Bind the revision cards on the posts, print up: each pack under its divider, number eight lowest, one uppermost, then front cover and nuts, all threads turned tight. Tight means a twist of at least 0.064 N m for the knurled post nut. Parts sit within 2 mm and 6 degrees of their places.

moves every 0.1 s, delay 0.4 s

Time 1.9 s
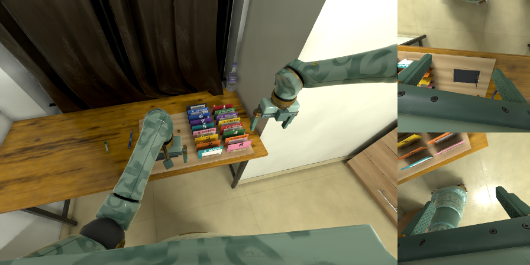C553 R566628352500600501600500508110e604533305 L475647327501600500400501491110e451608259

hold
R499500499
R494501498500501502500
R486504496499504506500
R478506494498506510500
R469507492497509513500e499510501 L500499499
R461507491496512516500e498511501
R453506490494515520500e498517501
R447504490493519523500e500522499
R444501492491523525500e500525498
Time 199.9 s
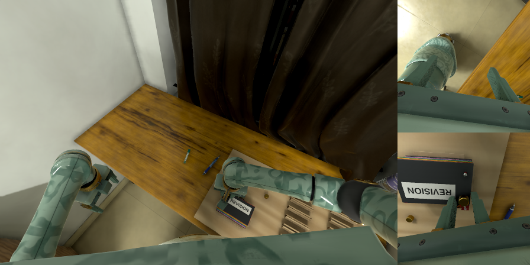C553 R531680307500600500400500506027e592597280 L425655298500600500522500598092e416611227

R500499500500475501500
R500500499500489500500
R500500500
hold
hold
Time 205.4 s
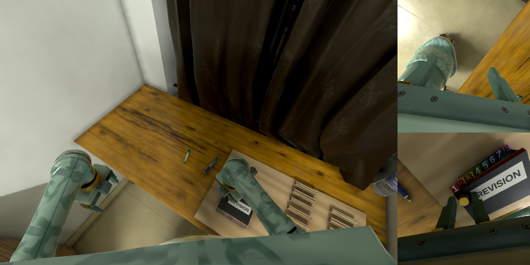C553 R531681307500600500577500436027e570614247 L425655298500600500522500598092e416611227

R499500500499444500500
R500500500500443500500
R500499499500443501500
R500499499500443500500
R500499500500443500500
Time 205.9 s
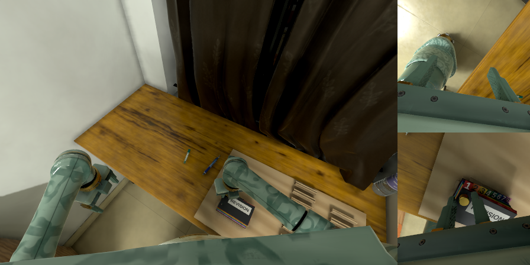C553 R531681307501600500593499536027e581611257 L425655298500600500522500598092e416611227

R500500500499444500500
R500500500499444500500
R500500499500443500500
R500499499500443500500
R500499500500443500500
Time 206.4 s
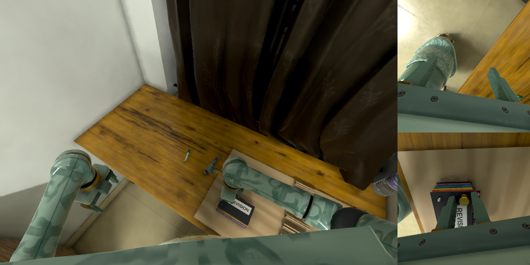C553 R531681307500600500515500599027e588606267 L425655298500600500522500598092e416611227

R500499500500443500500
R500500500500443500500
R500500499500443500500
R501499499500444500500
R500499500499444501500
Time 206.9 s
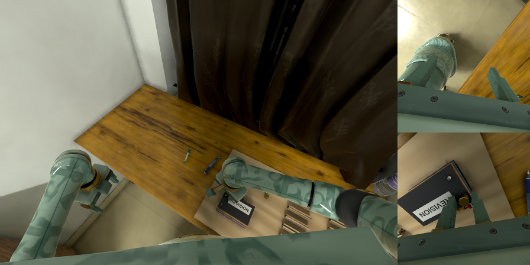C553 R531680307500600500421500561027e591600275 L425655298500600500522500598092e416611227

R500499500499443500500
R501500500500445500500
R500499500500455500500
R500499500500467500500
R500500500500482501500
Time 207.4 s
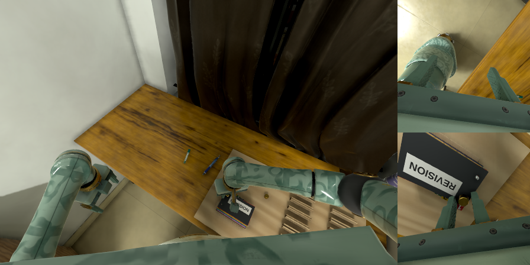C553 R531680307500600500408500461027e592595282 L425655298500600500522500598092e416611227

R500500500
hold
hold
hold
R500500499500500500485
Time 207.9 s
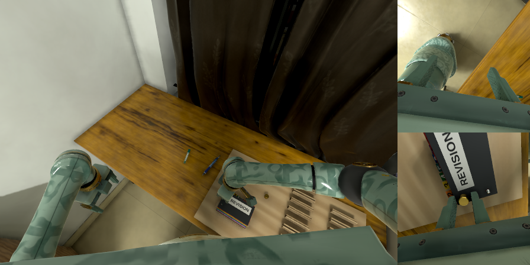C553 R531680307500600500439500421027e592593285 L425655298500600500522500598092e416611227

hold
hold
hold
R500500499500502500500
R500500499500512500500
R500500499500524500500
